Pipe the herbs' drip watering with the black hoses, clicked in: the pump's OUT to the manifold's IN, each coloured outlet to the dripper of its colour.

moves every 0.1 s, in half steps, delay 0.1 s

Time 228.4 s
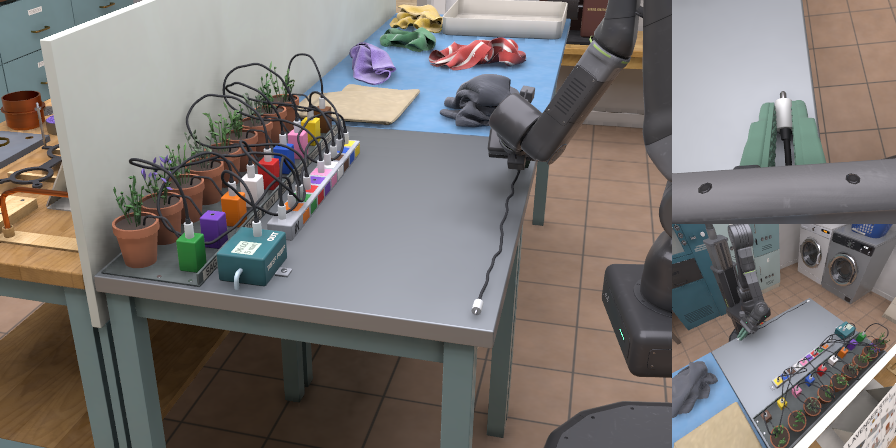C526 R587653640522567571595503468012e621540570

R453466480487520525500
R445478477486522524500
R444480476485522526500
R443482478486520527500
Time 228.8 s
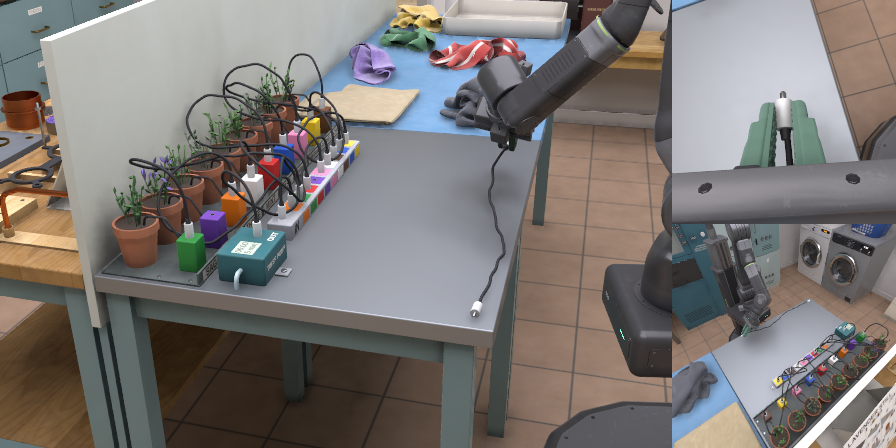C526 R577645636519577561587516453012e624539567

R444482479486520527500
R443482478486522527500
R441482476486522527500
R439486475485522526500
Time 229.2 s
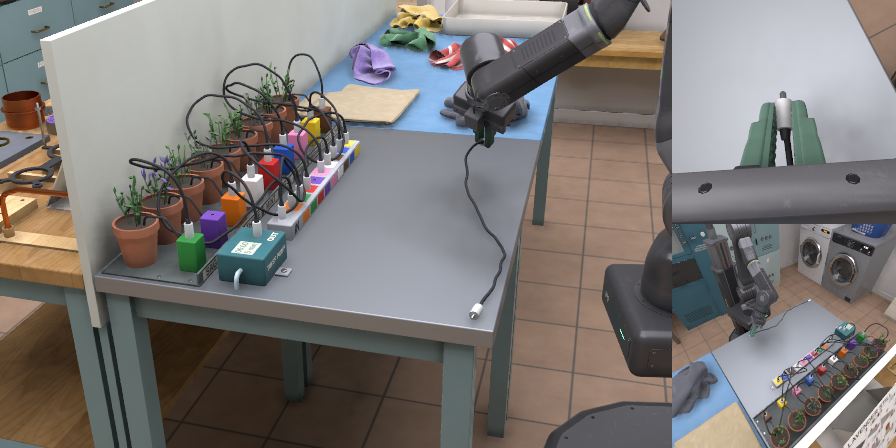C526 R564642631511586550573527437012e623539566

R439486475485522526500
R438488477486520527500
R437490476486520527500
R435490475486522527500
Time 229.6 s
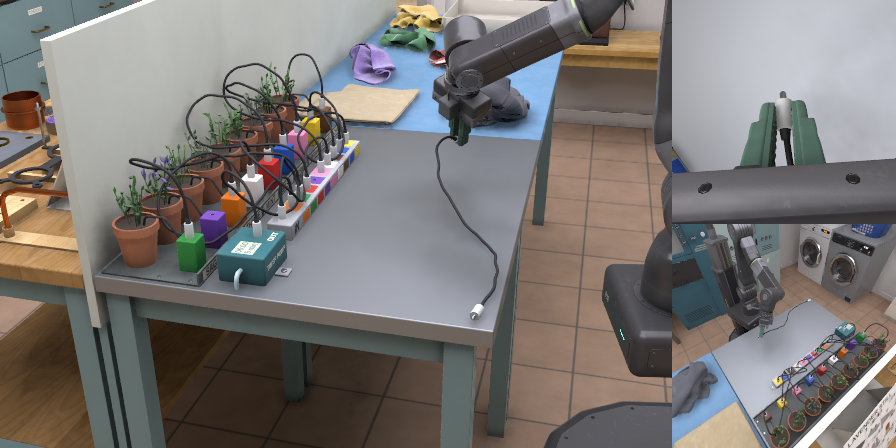C526 R551639626500592539556532424012e621540566

R432492475486522527500
R432494475486520527500
R430496474485520529500
R430496474485520529500
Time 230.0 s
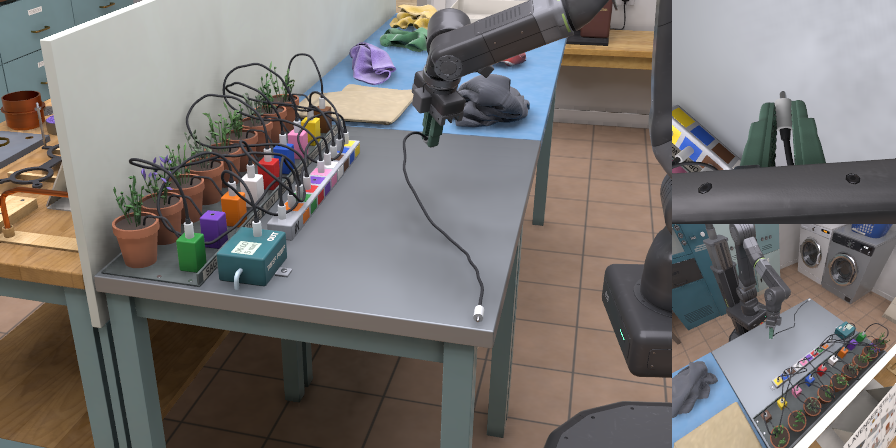C526 R536638620487594530536533413012e616541567

R429496476486522527500
R430496474486522527500
R430496474486520527500
R429494476485520529500
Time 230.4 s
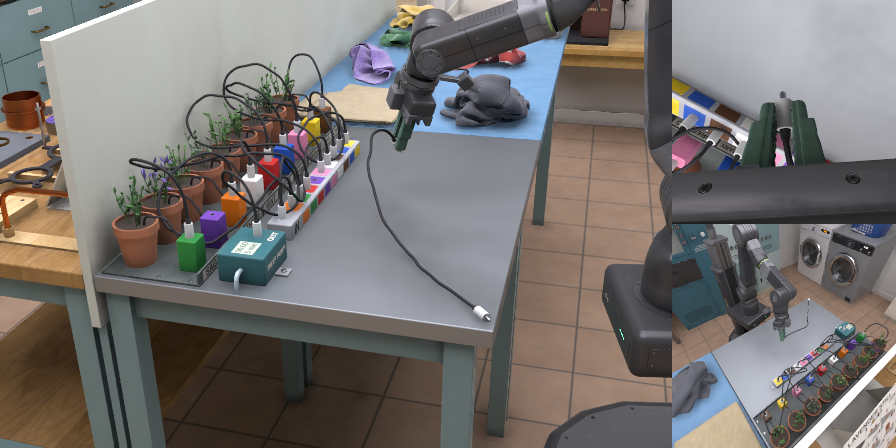C526 R520637615473593524514528405012e611542567

R429496476485522529500
R431496477486522527500
R433498481486520527500
R434506491486520527500
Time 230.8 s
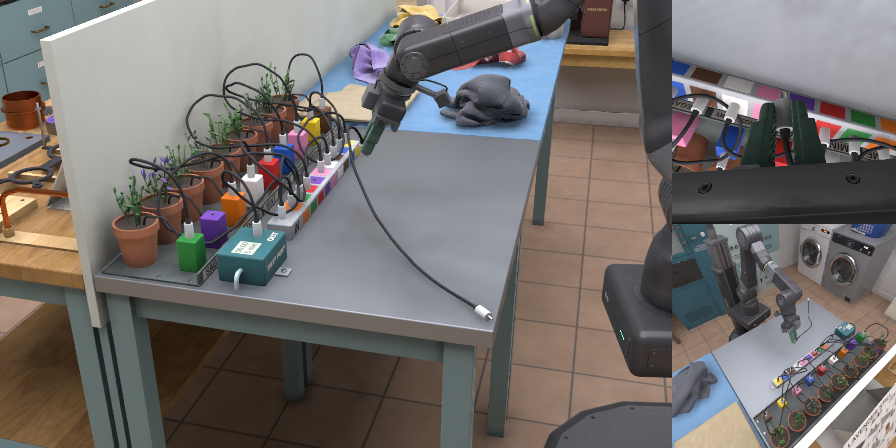C526 R504637610458588520494519402012e605545567

R435514499486520527500
R437522507486520527500
R439524514486520527500
R454528514492514519500
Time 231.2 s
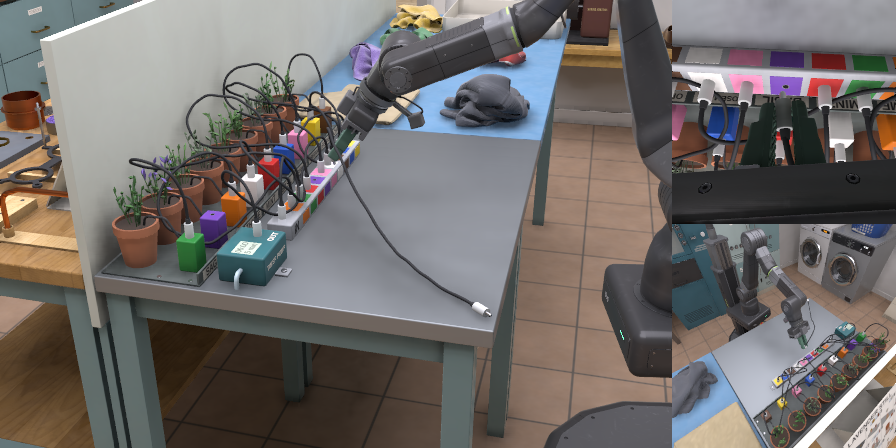C526 R489641610444581518476505403012e596549569

R469528510496506509500
R485516504
R499504502499502502500
hold
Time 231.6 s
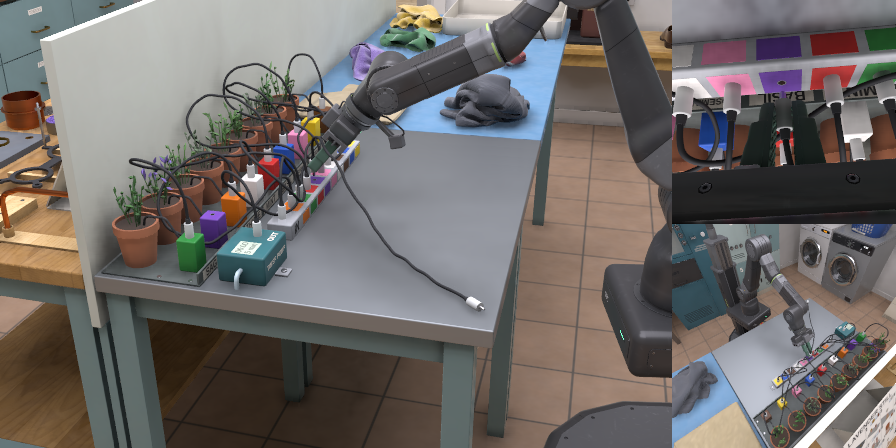C526 R483646612439577518471500404012e591552570

hold
R500498500
hold
hold
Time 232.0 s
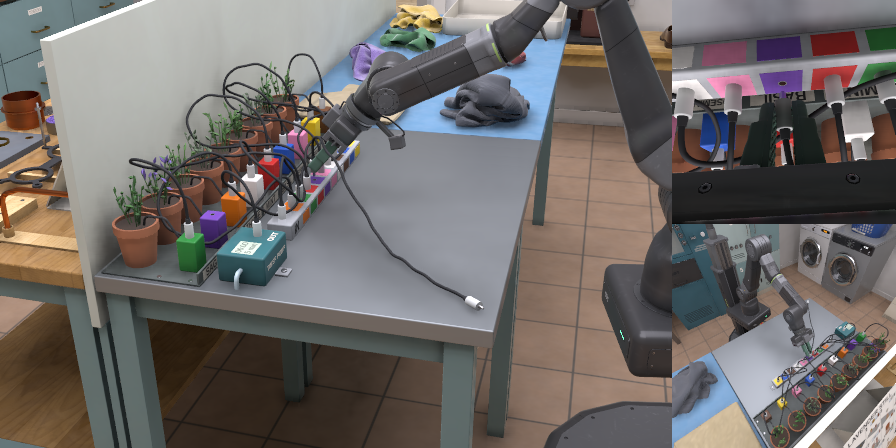C526 R483645612439577519471500404012e591552570

R504502498
R504508498
R504512498
R503516499
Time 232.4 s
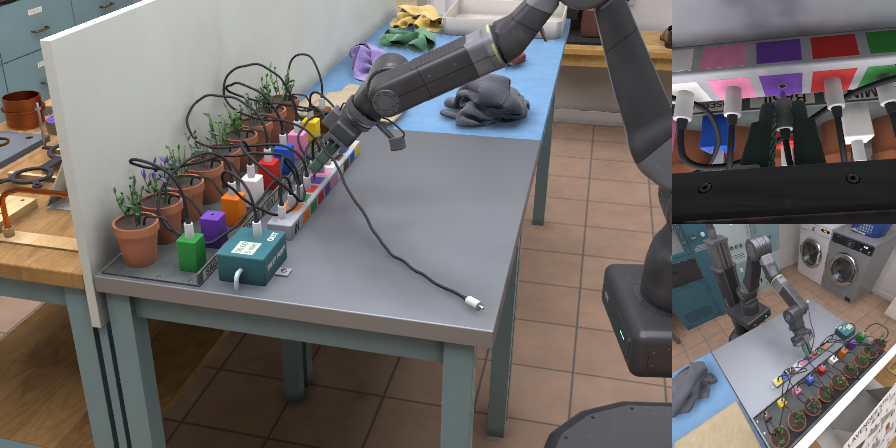C526 R484647612439577519471500404012e591552570

R503520499499500497500
R504530498499500494500
R504540498498500492500
R506550499497500491500
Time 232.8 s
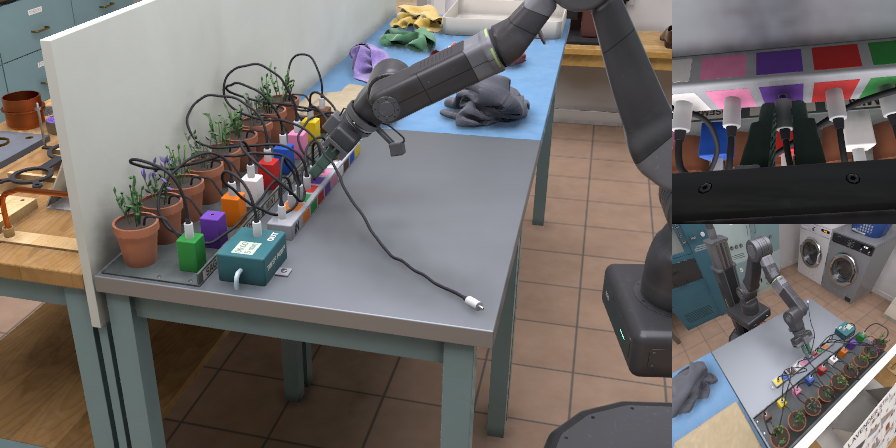C526 R484649612439577519471501404012e589553570

R506550499
hold
R504528498498500492500
R504512498499500494500
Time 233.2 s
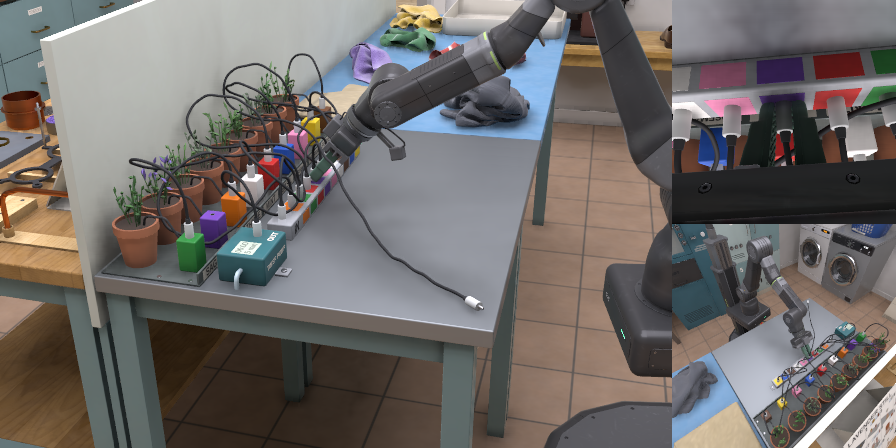C526 R484650612439577519471500404012e589553570

R504500498499500497500
R503492499500500500500
R503490499
hold
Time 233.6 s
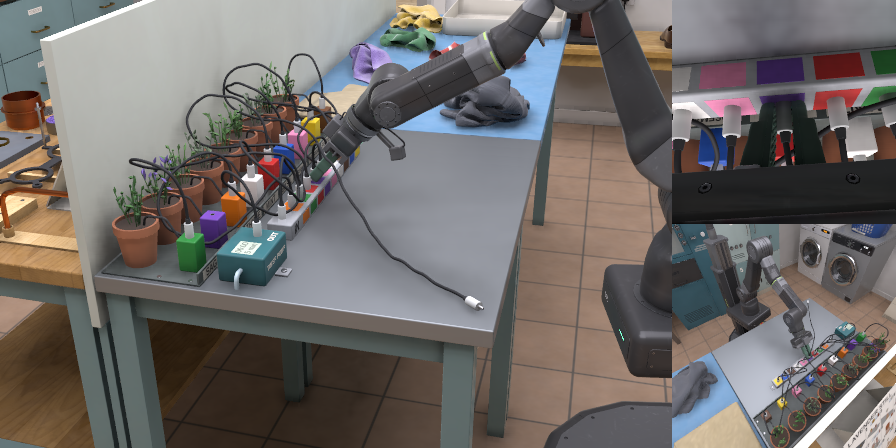C526 R484650612439577519471500404012e589553570

hold
R504488498501500503511
hold
hold
R504490498
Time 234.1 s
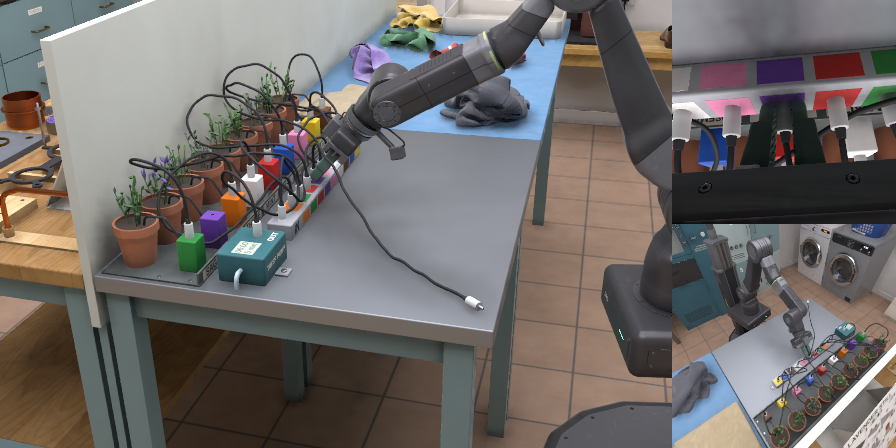C526 R483649612439577519471500404022e590552570

hold
hold
R516482494499500497500
R542448485498502496500
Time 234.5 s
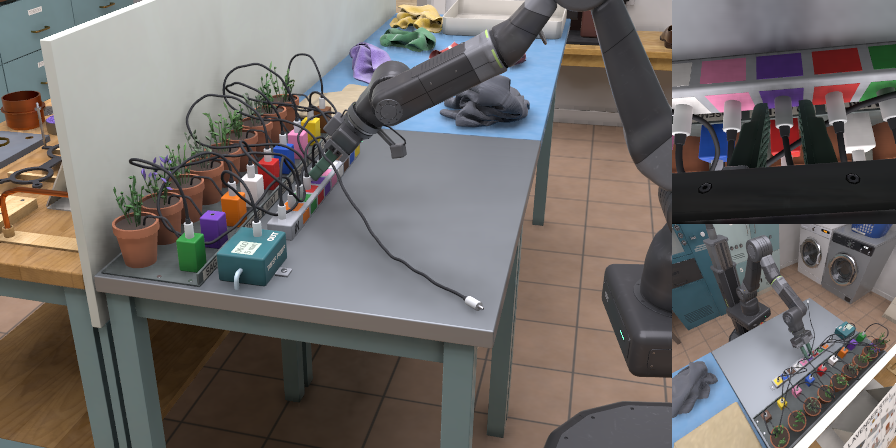C526 R484649612439577519471500404023e592552570

R557426474492504490500
R560426466485508480500
R554434460479512474497
R552442453478514473500
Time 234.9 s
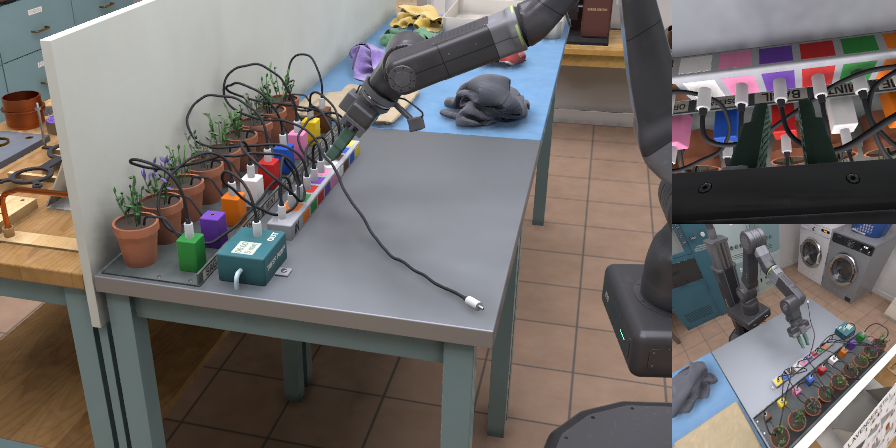C526 R496634606448584515466496406023e605545566

R549452446477514470500
R545466438477512470500
R540482428477512470500
R538498417476512471500
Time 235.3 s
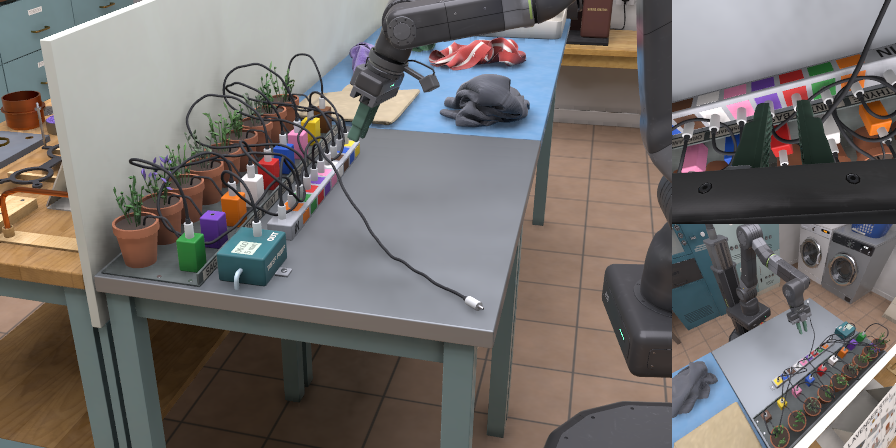C526 R506625594468595505455489411020e609543563

R535508410476514471500
R533512406477514470500
R531514405477512470500
R531514405476512471500
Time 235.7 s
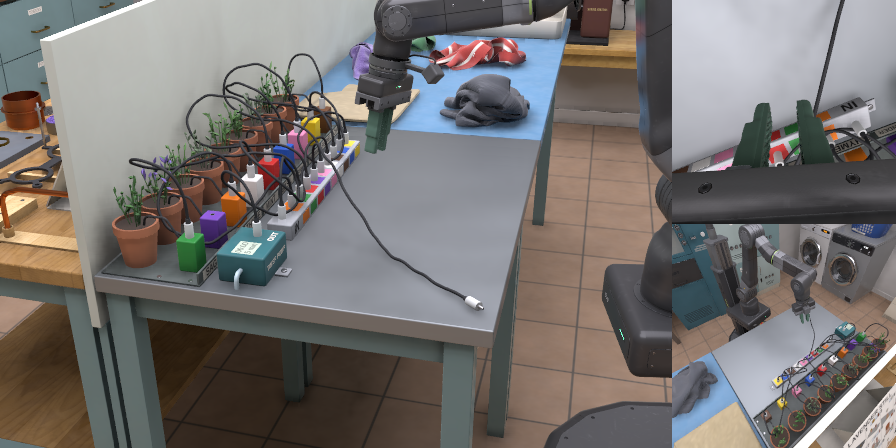C526 R513627575489599490444486418020e606544560

R534514404476514471500
R534514404477514470500
R531512405477512470500
R530512407476512471500
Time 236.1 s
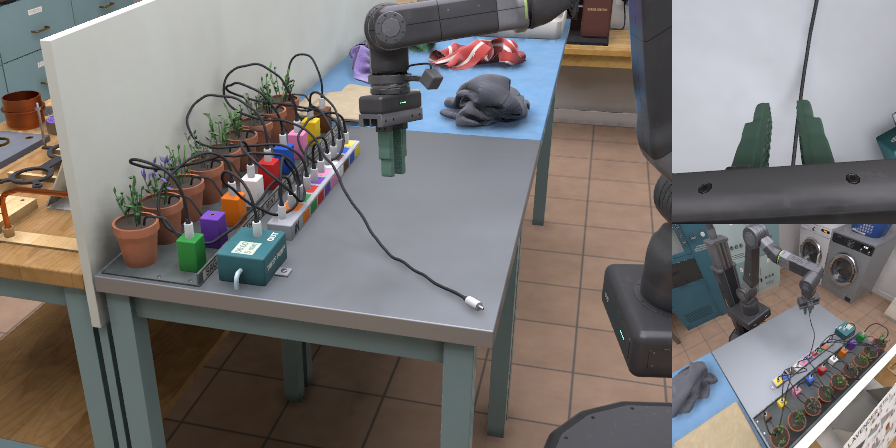C526 R520630554508596474433486427020e603545557

R533518409476514471500
R536522413476514471500
R536530416476512471500
R537536421477512470500
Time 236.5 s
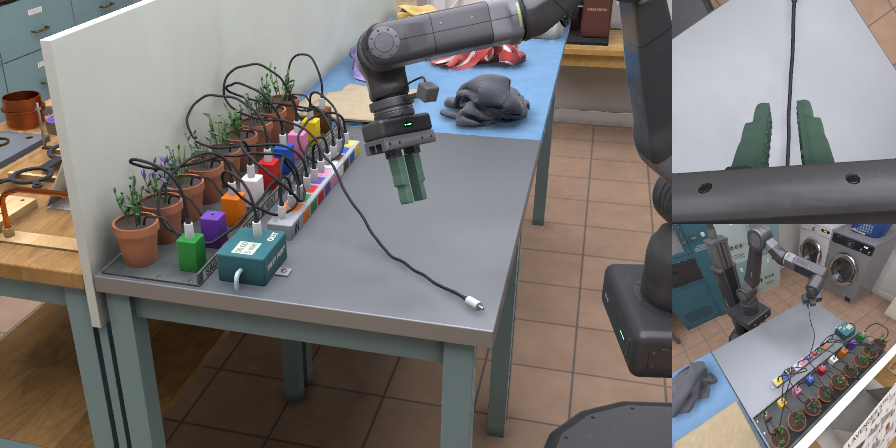C526 R527634535524587457424489436020e598547554

R540544428477514470500
R541550433476514471500
R539550437478512475500
R534546443484510481500
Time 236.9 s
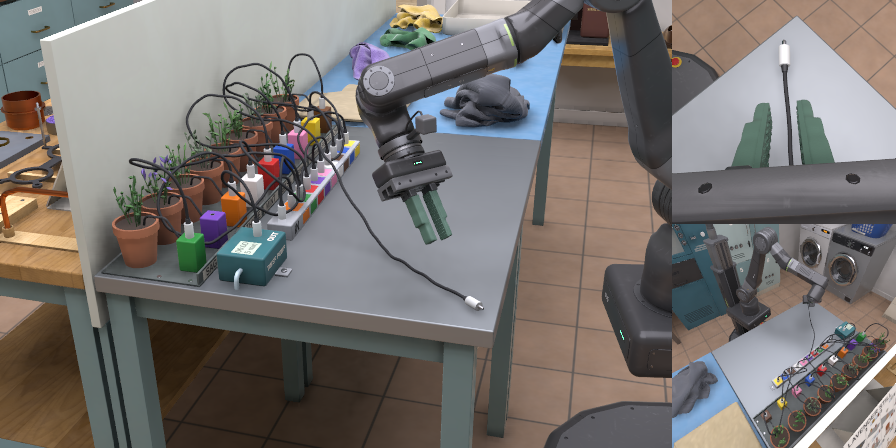C526 R535644519537572440417497445020e592551552

R527532460489506488500
R514514483
hold
hold
